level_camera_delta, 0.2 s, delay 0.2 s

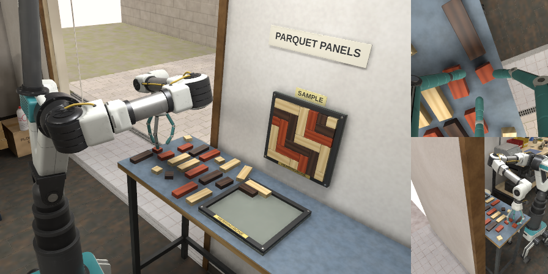R -166 747 1374, 1 100 0, 12 -1 99, 54, tips 0 -34 200, 29 16 200, -29 17 200. Base. Camera 797, 2 46 89, 100 -5 0

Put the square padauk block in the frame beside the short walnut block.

R484507513500503501501t500500500i500499500m500500500 B500500500
